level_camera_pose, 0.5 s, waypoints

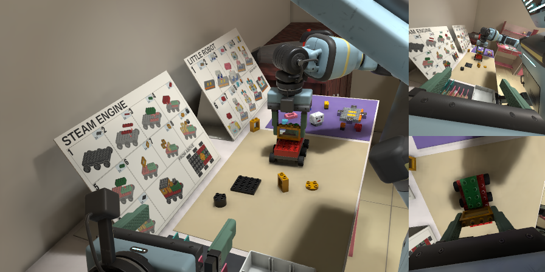R 190 493 916, 0 100 0, 93 0 -37, 63. L -57 312 360, 34 24 91, 94 0 -35, 110. Base. Camera 577, -5 47 88, 100 10 0
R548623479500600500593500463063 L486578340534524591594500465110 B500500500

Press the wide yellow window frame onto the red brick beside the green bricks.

R548625480501600501593499464053
